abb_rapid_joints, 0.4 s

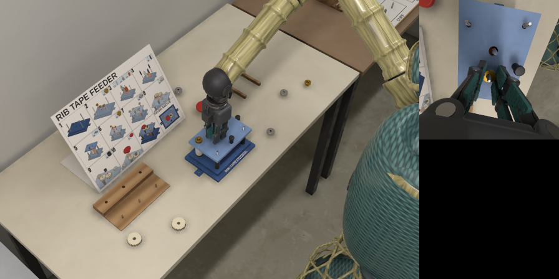R joints 126 25 54 113 -65 -62 2, 645 -19 123, 0 0 -100, -94 35 0, 20. Torso joints 570. Base. Camera 154 985 1486, 28 -56 -78, -89 -46 0
MoveAbsJ [126.0,25.3,53.7,113.4,-65.0,-62.2,2.1], vmax, fine, tool0;
g_MoveTo 20.3;
Set_torso [569.9];
Set_base [0.0,0.0,0.0];

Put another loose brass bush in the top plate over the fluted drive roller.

MoveAbsJ [125.6,25.1,53.3,113.6,-65.7,-61.6,2.5], vmax, fine, tool0;
g_MoveTo 9.9;
